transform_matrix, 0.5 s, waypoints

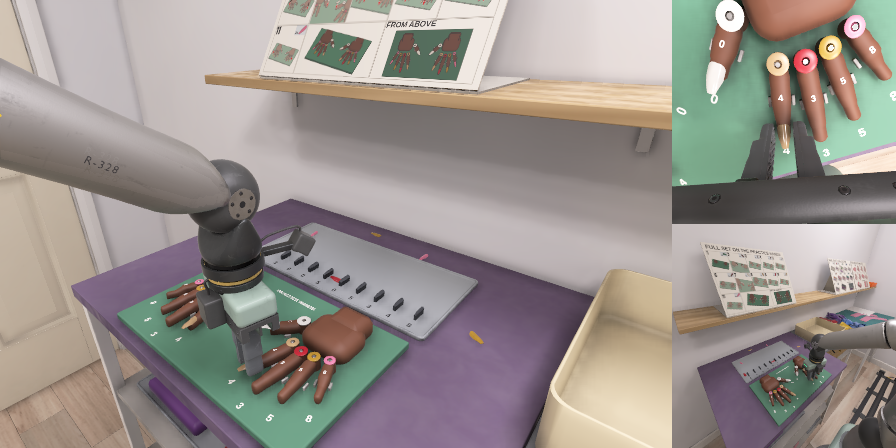R 356 -41 37, 2 -1 -100, -25 -97 0, 17. Base. Camera 125 -398 414, 68 60 -42, 65 -76 -2
matrix: 0.969 -0.248 0.017 0.356 -0.248 -0.969 -0.006 -0.041 0.018 0.001 -1.000 0.037; gripper: 0.017
base: 0.000 0.000 0.000

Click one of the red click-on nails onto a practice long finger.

matrix: 0.911 -0.412 0.016 0.389 -0.412 -0.911 -0.009 -0.033 0.018 0.001 -1.000 0.056
